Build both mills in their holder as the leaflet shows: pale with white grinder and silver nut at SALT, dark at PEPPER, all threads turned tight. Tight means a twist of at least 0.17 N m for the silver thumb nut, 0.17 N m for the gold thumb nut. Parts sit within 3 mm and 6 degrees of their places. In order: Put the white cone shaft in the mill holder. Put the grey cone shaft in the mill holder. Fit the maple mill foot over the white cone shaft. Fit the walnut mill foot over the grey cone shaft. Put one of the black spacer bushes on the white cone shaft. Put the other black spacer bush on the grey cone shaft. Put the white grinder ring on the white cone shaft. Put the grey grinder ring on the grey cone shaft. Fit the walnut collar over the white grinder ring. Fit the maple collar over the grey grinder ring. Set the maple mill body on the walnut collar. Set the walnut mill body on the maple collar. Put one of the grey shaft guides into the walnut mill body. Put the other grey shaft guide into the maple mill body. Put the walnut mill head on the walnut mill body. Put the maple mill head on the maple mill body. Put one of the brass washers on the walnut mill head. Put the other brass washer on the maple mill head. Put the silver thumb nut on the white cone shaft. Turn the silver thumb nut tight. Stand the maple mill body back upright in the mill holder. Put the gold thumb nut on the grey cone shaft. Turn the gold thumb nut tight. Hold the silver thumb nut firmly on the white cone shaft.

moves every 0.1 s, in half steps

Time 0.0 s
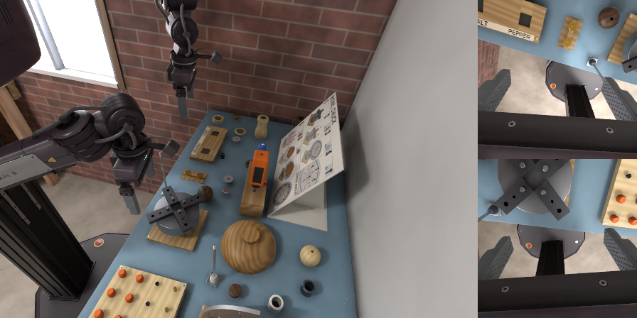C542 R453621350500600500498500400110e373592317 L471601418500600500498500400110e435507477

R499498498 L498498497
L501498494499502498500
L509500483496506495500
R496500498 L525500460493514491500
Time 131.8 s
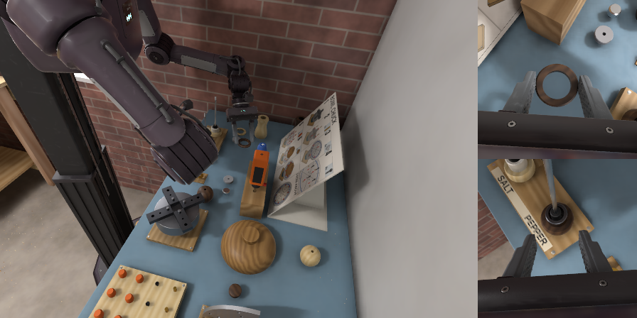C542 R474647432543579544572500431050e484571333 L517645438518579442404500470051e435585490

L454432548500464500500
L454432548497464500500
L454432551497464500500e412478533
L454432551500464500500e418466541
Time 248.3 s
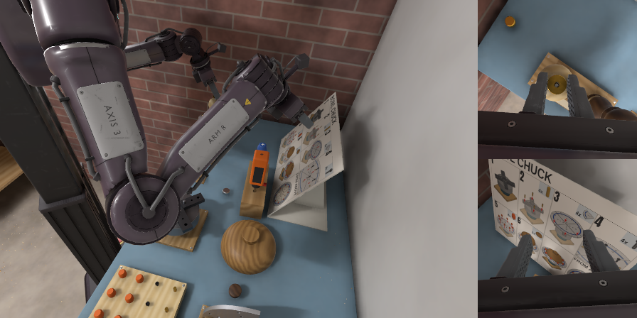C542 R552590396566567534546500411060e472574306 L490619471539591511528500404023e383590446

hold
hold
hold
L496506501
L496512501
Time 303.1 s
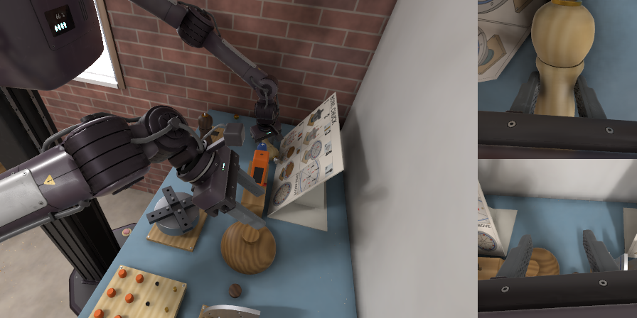C542 R519590319574567496494500400060e404574282 L542663454515595526410525463041e472556460

L491484505
L485466509
L482448516499498498500
L475442517496496498500
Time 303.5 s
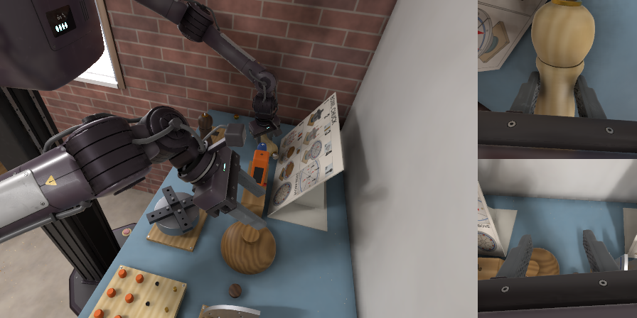C542 R520591320574567496494500400060e404574282 L540658455516596525411524462041e470554469

L469448516488490497500
L464458513479486493500
L463468508475484491500
L465476507473482491500
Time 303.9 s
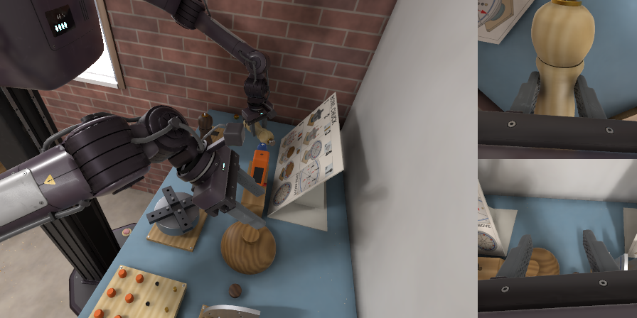C542 R519590320574567496494500400060e404574282 L533648458519597513416523451041e461550486

L466484506473482491500e454486556
L468486504473482488500
L470486503473482485500
L470486503473482485500
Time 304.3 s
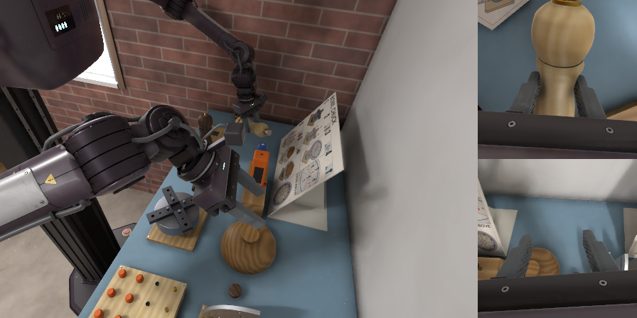C542 R519590320574567496495500400060e404574282 L526646459527596496426518435041e449547499

L470484503475482484500
L470484503477482483500
L468486504475482481500
L471484505475484481500
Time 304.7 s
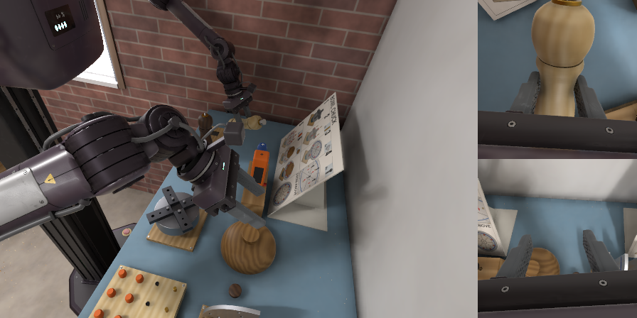C542 R519590320574567496495500400060e404574282 L520643460541590483438513422041e436542508

L471484505477484480500
L471484505478484479500
L469484506480484478500
L469482506482484476500
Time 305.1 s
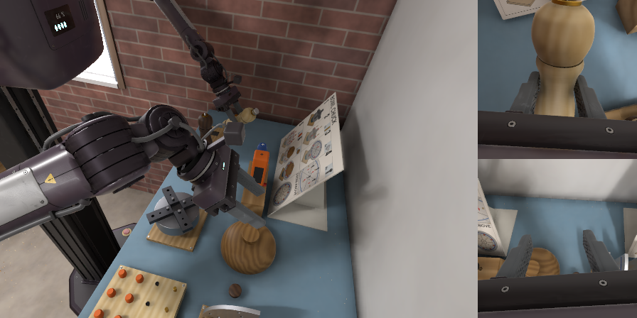C542 R519590320574567496494500400060e404574282 L514640462557578474450508414041e426536513

L469482506482484476500
L472482506483484475500
L473482508485486474500
L472482509485486474500
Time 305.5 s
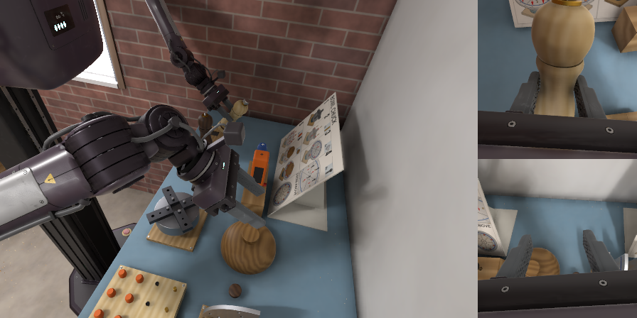C542 R519590320574567496494500400060e404574282 L507637464573562472462504408041e421534514

L472482509485484474500
L469486509486484473500
L467490510489486473500
L464496513491486472500
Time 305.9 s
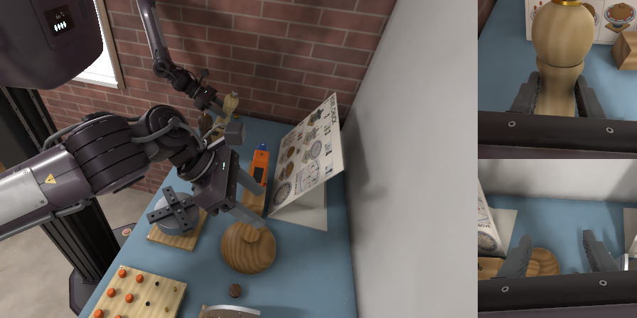C542 R519590320574567496494500400060e404574282 L501634466587544476473501404041e418540513

L464500513492486471500
L461506512494486472500
L463510511493486475500
L467510510496488478500
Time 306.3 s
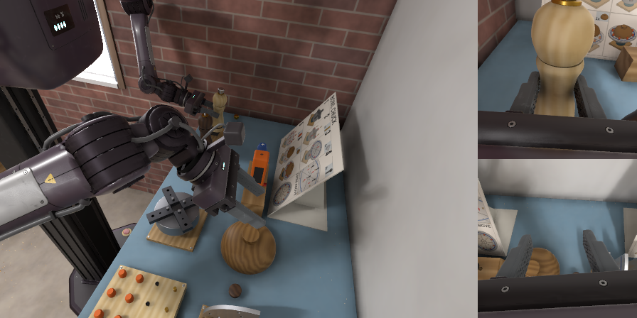C542 R519590320574567496494500400060e404574282 L492636469596523483483499401041e413553508

L481504505
L493498501
hold
L500498500500500497500
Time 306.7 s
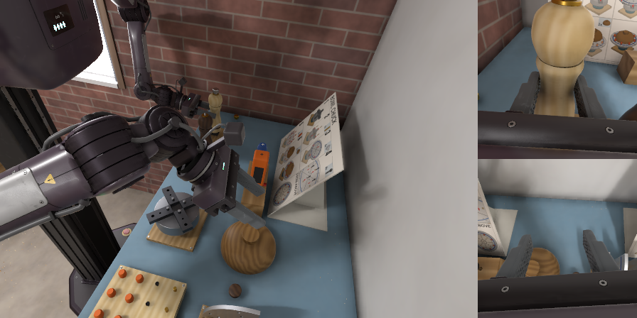C542 R519590320574567496494500400060e405574282 L490637470597519486486500401041e412557505

hold
hold
L496496498500500500500
hold
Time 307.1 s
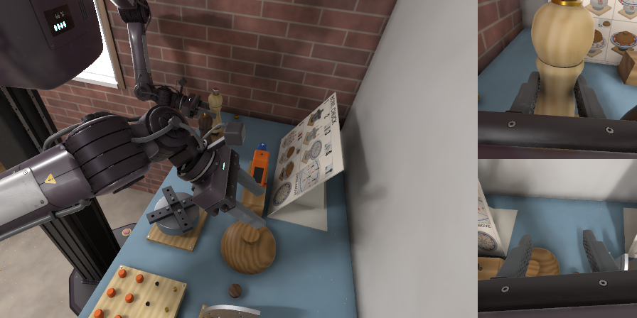C542 R519590320574567496494500400060e405574282 L490637470597518486486500401041e412557505

L498498501497500502500e510494503
L501504502493500508500
L504506502493500511500
L504506502491500512500
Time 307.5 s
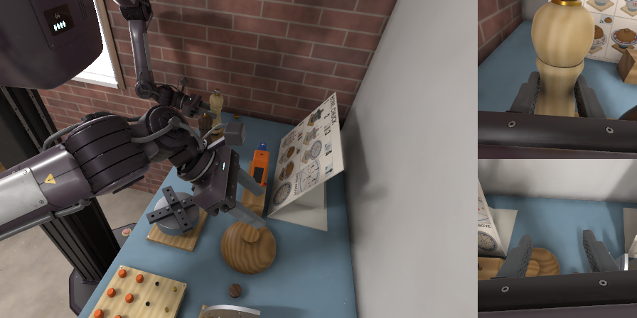C542 R519590320574567496494500400060e404574282 L491639471596523485486495401041e413555506

L504504502495498509500
L501506502498500504500
L499506498
L499504498
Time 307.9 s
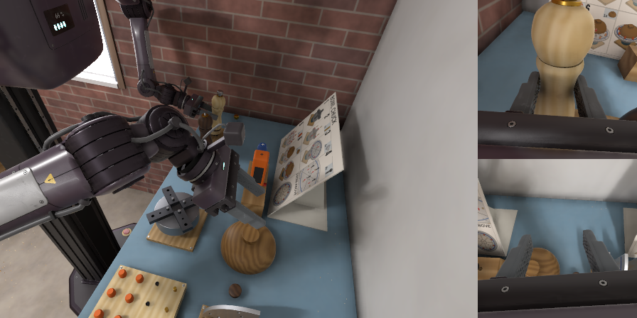C542 R519590320574567496494500400060e404574282 L492640471595527485486492401041e414554507

L499504498
L496502498
L497500500
L501498502
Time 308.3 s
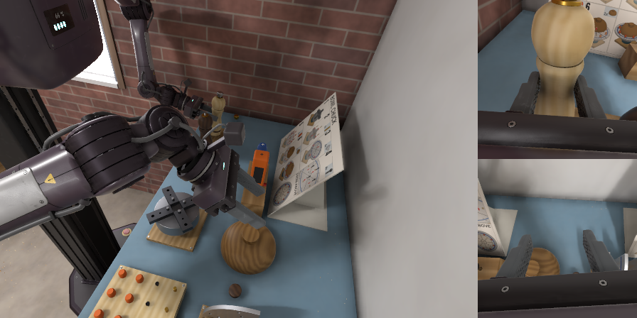C542 R519590320574567496494500400060e404574282 L492642471595527485486492401041e414555506

L504496502
L502496503
L498498501500500497500
L495498496504500492500
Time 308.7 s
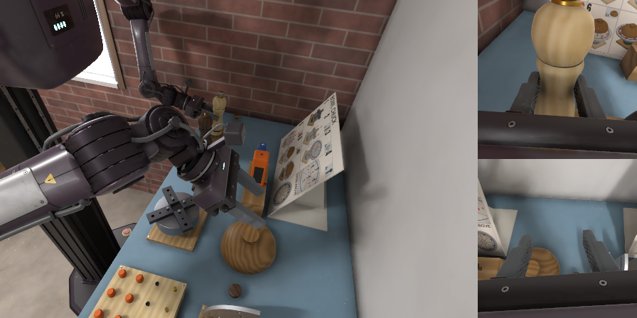C542 R519590320574567496494500400060e404574282 L493642472595526485486492401041e414555506

L489498493507500489500
L489498493507500489500
L489498493505500491500
L492500493504498492500
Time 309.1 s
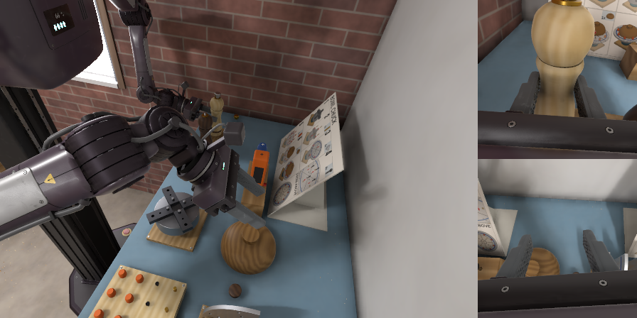C542 R519590320574567496494500400060e404574282 L491642471597519486486498401041e413560503

L494500495
L495500496500500497500e488508494
L495500496
L495500496
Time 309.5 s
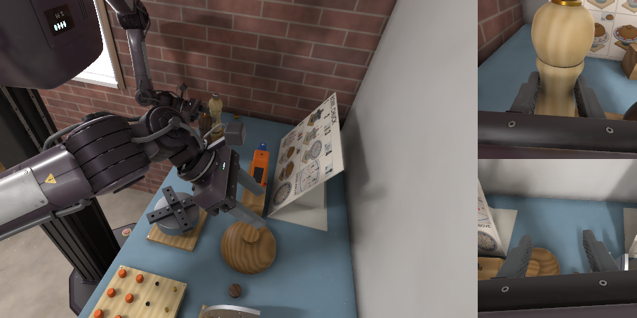C542 R519590320574567496494500400060e404574282 L491643470598517487486500401041e411562502

L495500496
hold
hold
L495500496498500501525
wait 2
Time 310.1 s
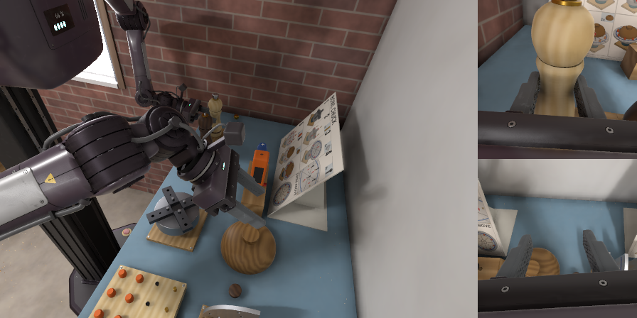C542 R519590320574567496494500400060e404574282 L490643470598516487487500401041e411562501

hold
hold
L497500500
hold
hold
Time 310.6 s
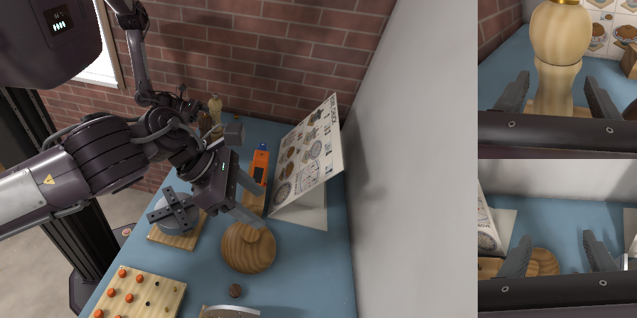C542 R519590320574567496494500400060e404574282 L490643470598517487486499401066e410562501

L488498501
L470496503501502502500e481490508
L449494506501502504500e473482514
L436492509502504506500e471474518
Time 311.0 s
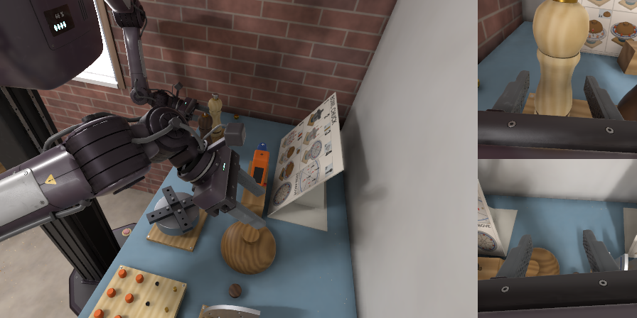C542 R519591320574567496494500400060e404574282 L484643471597519486486499401066e407560503

L443494511504510512500e478460524
L461500512505518519500
L479504512504522522500
L493506511507524522500
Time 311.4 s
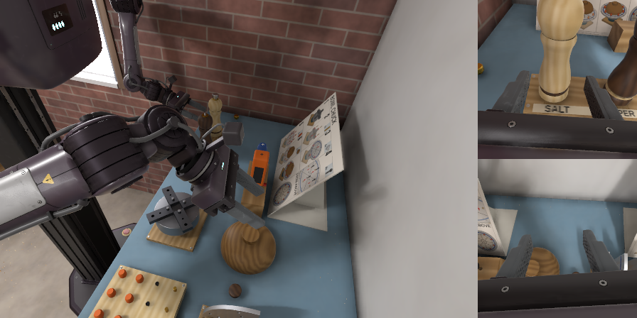C542 R519590320574567496494500400060e405574282 L475642474592532475474500403066e406549509

L500508510508526524500
L503506510510526525500
L500506510511526524500
L500506510513526523500
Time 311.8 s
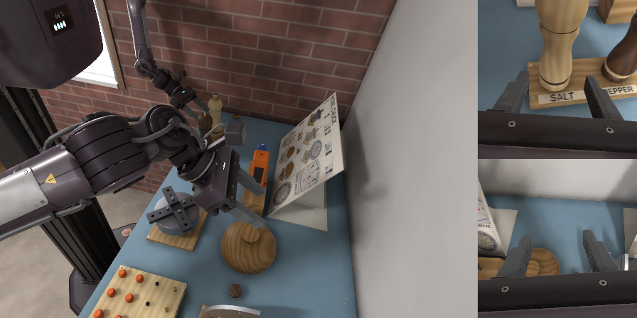C542 R519590320574567496494500400060e405574282 L476644476578550462456501410066e412536515

L501506512513526523500
L503506513513526523500
L501504512514526522500
L501504512516526521500
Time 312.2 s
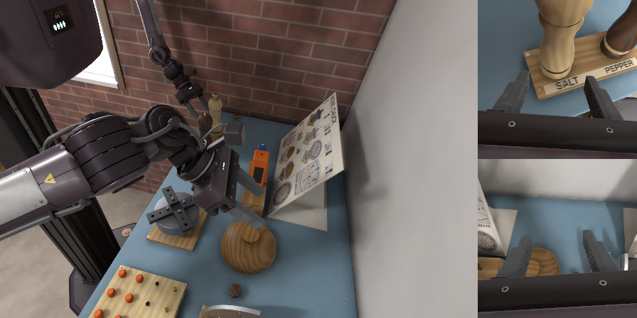C542 R519590320574567496494500400060e404574282 L477646479559566454439500421066e415526516

L503504513518526519500
L505502514519526518500
L505500514519526518500
L507500512519526518500
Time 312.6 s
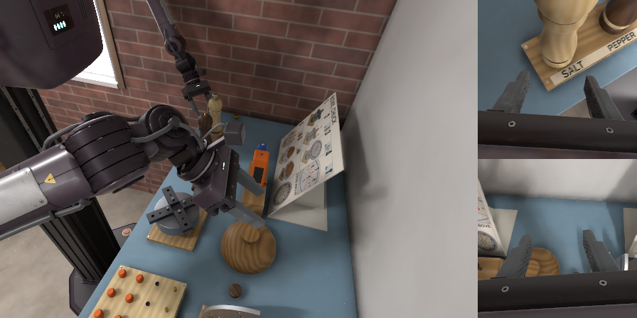C542 R519590320574567496494500400060e404574282 L478647482540580454424500435066e417522517

L510498513521526517500
L511496511521526514500
L515494509520528512475
L517492509521528511500
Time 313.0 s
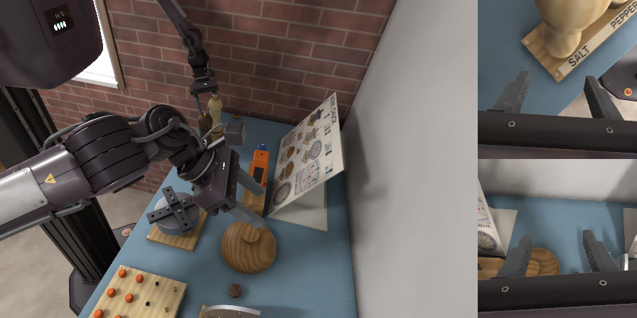C542 R519590320574567496494500400060e404574282 L481646485521590461412500452066e419524516

L521490511523528510500
L525488509523528510500
L529484505522526508500
L534480504521526507500
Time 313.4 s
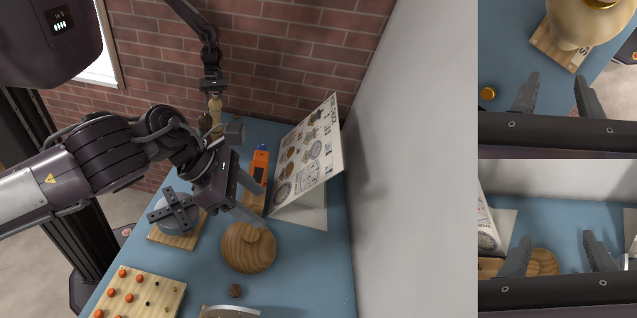C542 R519590320574567496494500400060e404574282 L487644488508596474404501472041e423531515

L538476503519528505500
L541474501520530502500
L546472500520530502500
L550470502521530501500
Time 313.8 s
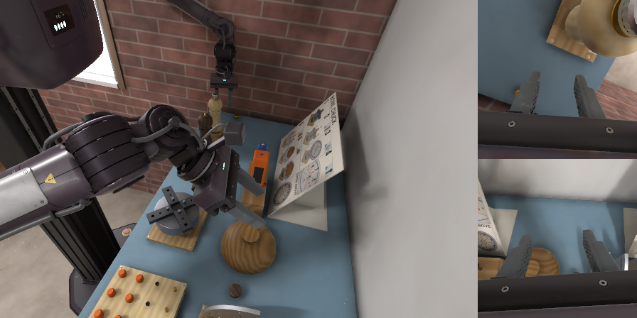C542 R519590320574567496494500400060e404574282 L497639489501599488400500494041e431537511

L547472502520528500500
L540476499517524499500
L526482500512516499500
L510492500
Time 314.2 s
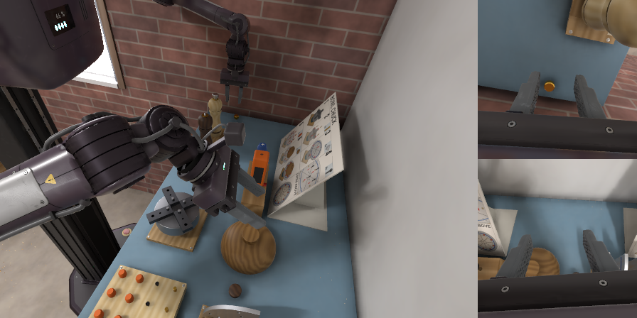C542 R519590320574567496494500400060e404574282 L506634489500600500401500512041e439540507

hold
L496498498
hold
L499498498500524500500
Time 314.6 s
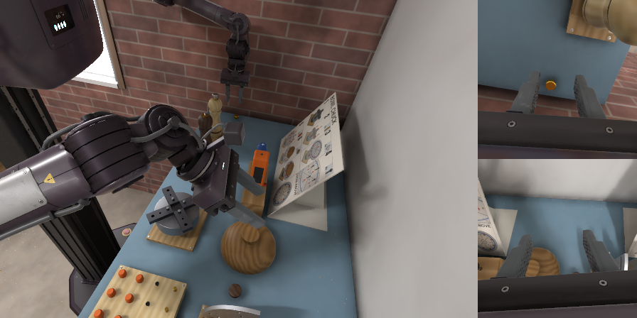C542 R519590320574567496494500400060e404574282 L506634489500600500401500513041e439540507

L499498498501568502500
L499498498500598500500
L496498498500606500500
L497498500500608500500
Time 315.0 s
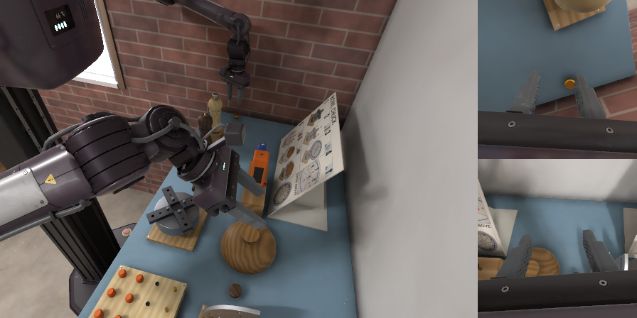C542 R519590320574567496494500400060e404574282 L507633489500600500429500571041e440539507

L497498500500608500500
L497498500500606500500
L498498497500606500500
L499498498500608500500
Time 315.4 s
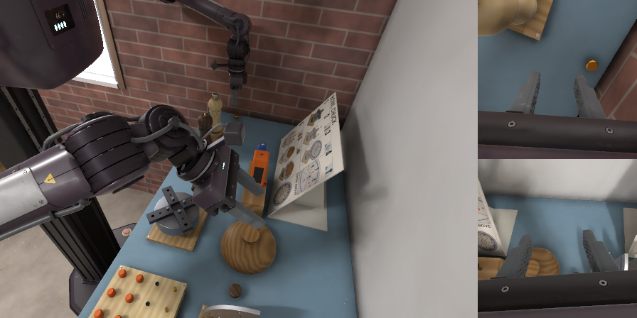C542 R519590320574567496494500400060e404574282 L507634489500600500504500600041e441537508

L497498500500608500500
L497498500500606500500
L498498497500606500500
L498498497500608500500
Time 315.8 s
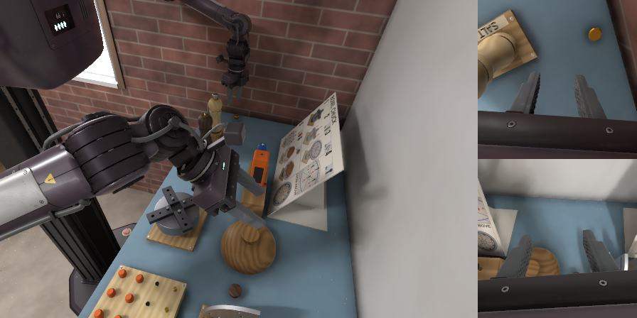C542 R519590320574567496494500400060e404574282 L507634489500600501577500564041e441536508

L497498500500608500500
L498500501500586500500
L498504504500548500500
L499510508500522500500
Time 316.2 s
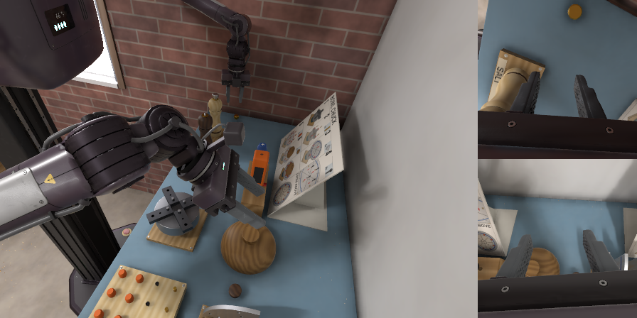C542 R519590320574567496494500400060e404574282 L507634489500600500600500507041e442535508

L501516514500514500500
L502522519500514500500e512502493
L503528520500514500500e521494491
L503528520500514500500e530480490
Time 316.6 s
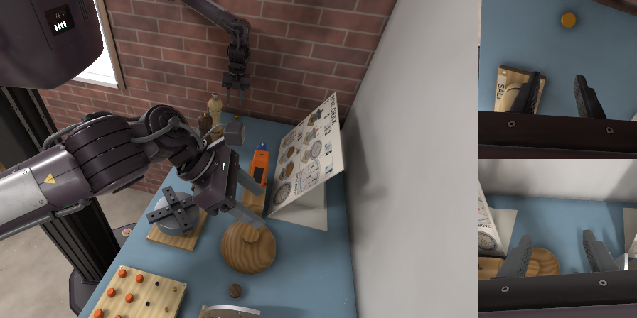C542 R519590320574567496494500400060e404574282 L507640494500600500600500496041e444535507

L503528523500512500500e539468488
L504524525500512500500e536468485
L502522522502514499500e537474482
L498520520502514499500e535476480
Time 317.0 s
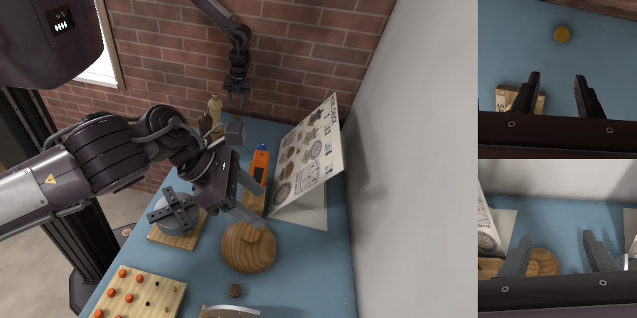C542 R519590320574567496494500400060e404574282 L509646499500600500599500486041e451528504

L498514514500514500500e531482481
L497508510500514500500e525486483
Le515494491
hold
